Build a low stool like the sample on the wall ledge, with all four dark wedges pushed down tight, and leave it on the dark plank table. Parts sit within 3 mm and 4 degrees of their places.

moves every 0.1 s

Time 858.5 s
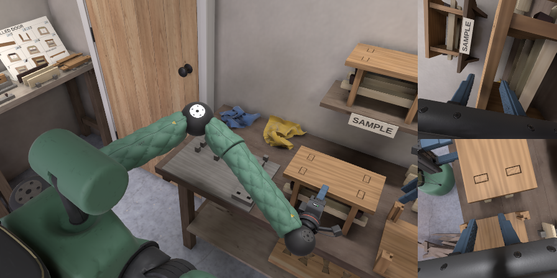C539 R647685414469593521555500584040e599650295 L595702431555499584500600501048e486655473

L459482482e495484501
L465484488e495483500
L477488493e498491499
L488494497e500500500
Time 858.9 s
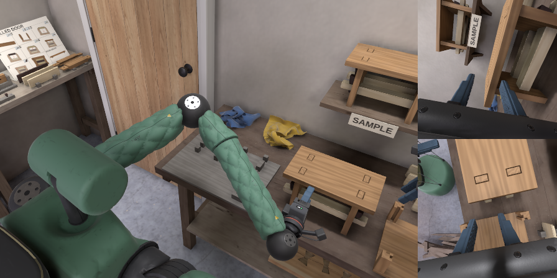C539 R646685414469593521555500584040e599650295 L582697426555499583500600501048e483648475

Le502502498
hold
hold
hold
hold
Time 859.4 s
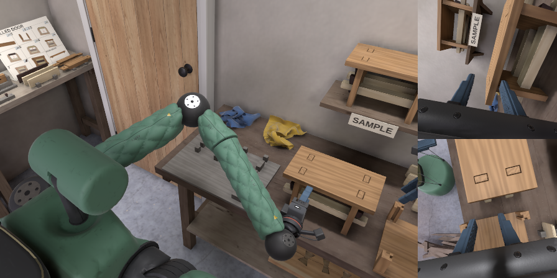C539 R647685414469593521555500584040e599650295 L580696426555499584500600501048e483647475

L498499499
L499499498
hold
hold
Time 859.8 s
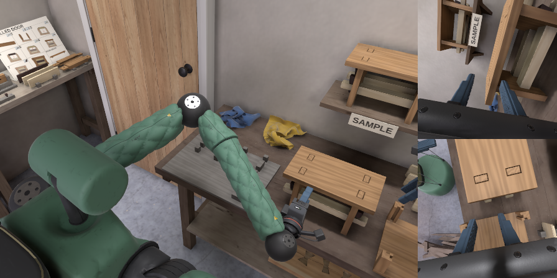C539 R647685414469593521555500584040e599650295 L580696425555499584500600501048e483647475

L498498500
hold
hold
hold
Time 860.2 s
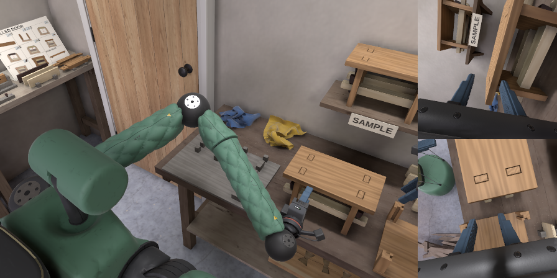C539 R646685414469593521555500584040e599650295 L580696425555499584500600501048e483647475

hold
hold
hold
hold
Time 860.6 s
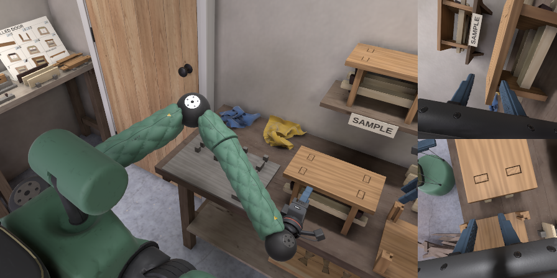C539 R647685414469593521555500584040e599650295 L580696425555499584500600501048e483647475

done
